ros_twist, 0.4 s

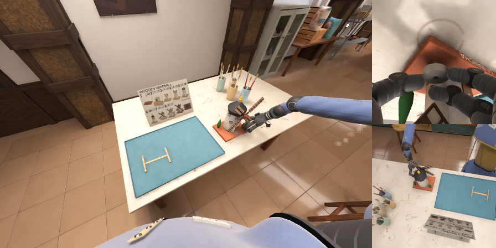R 764 -497 53, 29 48 -83, -82 57 4, 17, tips 0 -24 159, 15 28 160, -15 3 157. Base. Head -3 47. Camera 135 -13 782, 68 -3 -73, -5 -100 -1

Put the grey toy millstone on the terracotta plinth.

twist: {linear: {x: 0.002, y: 0.001, z: -0.008}, angular: {x: 0.03, y: 0.00, z: 0.02}}
gripper: {position: 0.003}
thumb: {thumb_x: 0.000, thumb_y: 0.000, thumb_z: 0.000}
index: {index_x: 0.000, index_y: 0.000, index_z: 0.000}
middle: {middle_x: 0.000, middle_y: 0.000, middle_z: 0.000}
cmd_vel: {linear: {x: 0.000, y: 0.000}, angular: {z: 0.000}}
head: {pan: 0.00, tilt: 0.00}
